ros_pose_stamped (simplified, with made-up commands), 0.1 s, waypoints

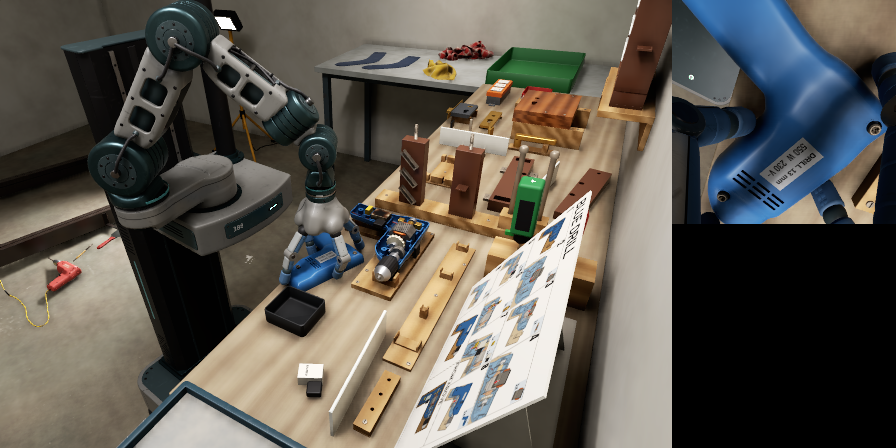R 372 44 21, 0 -1 -100, 96 -27 0, 71, tips 0 -43 157, 98 0 155, 0 47 158, -98 0 155. Base. Camera 884 -537 624, -53 65 -55, 79 62 -3
pose: {position: {x: 0.3725, y: 0.0435, z: 0.0208}, orientation: {x: 0.798, y: 0.603, z: -0.004, w: 0.004}}
gripper: {position: 0.0708}
thumb: {thumb_x: 0.0000, thumb_y: -0.0432, thumb_z: 0.1565}
index: {index_x: 0.0976, index_y: 0.0000, index_z: 0.1554}
middle: {middle_x: 0.0000, middle_y: 0.0467, middle_z: 0.1578}
ring: {ring_x: -0.0985, ring_y: 0.0000, ring_z: 0.1545}
base: {forward: 0.0000, left: 0.0000, turn_left: 0.000}

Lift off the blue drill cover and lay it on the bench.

pose: {position: {x: 0.3725, y: 0.0435, z: 0.0308}, orientation: {x: 0.800, y: 0.600, z: -0.010, w: 0.003}}
gripper: {position: 0.0851}
thumb: {thumb_x: 0.0000, thumb_y: -0.0522, thumb_z: 0.1575}
index: {index_x: 0.1146, index_y: 0.0000, index_z: 0.1454}
middle: {middle_x: 0.0000, middle_y: 0.0528, middle_z: 0.1568}
ring: {ring_x: -0.1135, ring_y: 0.0000, ring_z: 0.1465}
